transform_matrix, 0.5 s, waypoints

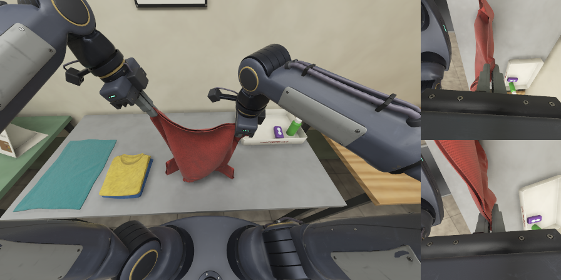R 357 -90 380, 23 2 -97, 96 -14 23, 3. L 365 164 459, 14 -30 -94, 99 -1 15, 3. Base. Head 0 50. Camera 49 1 709, 64 0 -77, 0 -100 0
right matrix: 0.132 0.963 0.233 0.357 0.990 -0.140 0.016 -0.090 0.048 0.228 -0.972 0.380; gripper: 0.003
left matrix: 0.051 0.989 0.137 0.365 0.954 -0.008 -0.300 0.164 -0.296 0.146 -0.944 0.459; gripper: 0.003
base: 0.000 0.000 0.000
head: 0.001 0.872

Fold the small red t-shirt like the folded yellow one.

right matrix: 0.036 0.976 0.215 0.358 0.997 -0.019 -0.079 -0.103 -0.073 0.217 -0.974 0.460; gripper: 0.006
left matrix: 0.034 0.982 0.187 0.358 0.968 0.014 -0.250 0.169 -0.248 0.189 -0.950 0.477; gripper: 0.006
head: 0.002 0.870
